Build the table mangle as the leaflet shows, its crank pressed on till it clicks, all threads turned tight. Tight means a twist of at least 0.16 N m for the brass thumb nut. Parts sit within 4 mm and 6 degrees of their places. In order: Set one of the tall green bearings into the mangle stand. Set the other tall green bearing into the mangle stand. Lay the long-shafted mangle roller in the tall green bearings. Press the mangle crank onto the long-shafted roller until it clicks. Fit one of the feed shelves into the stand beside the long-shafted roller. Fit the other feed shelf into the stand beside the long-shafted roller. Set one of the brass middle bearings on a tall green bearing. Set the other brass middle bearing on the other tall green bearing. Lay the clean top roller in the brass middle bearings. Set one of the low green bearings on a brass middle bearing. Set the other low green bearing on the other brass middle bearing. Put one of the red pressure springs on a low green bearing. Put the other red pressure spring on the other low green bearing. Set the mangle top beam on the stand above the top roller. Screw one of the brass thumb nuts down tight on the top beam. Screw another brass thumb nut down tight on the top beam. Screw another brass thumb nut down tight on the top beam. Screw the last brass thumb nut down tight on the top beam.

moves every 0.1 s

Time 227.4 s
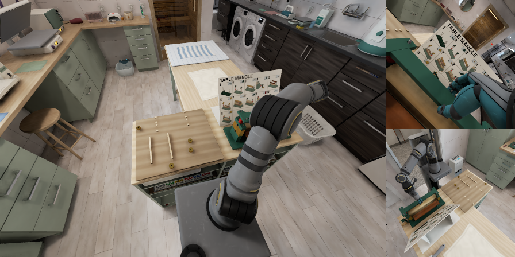C552 R597616372500600499477501597030t514517605i518560605m504560605e545553302 E487552

R498500501
R499500500
hold
R500499499
hold
hold
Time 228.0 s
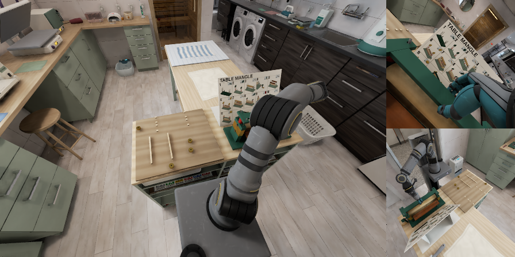C552 R597617371500600499477501597030t514517605i518560605m504560605e545553302 E487552

hold
Ri499483495
R499501501
R499502501
R499502500
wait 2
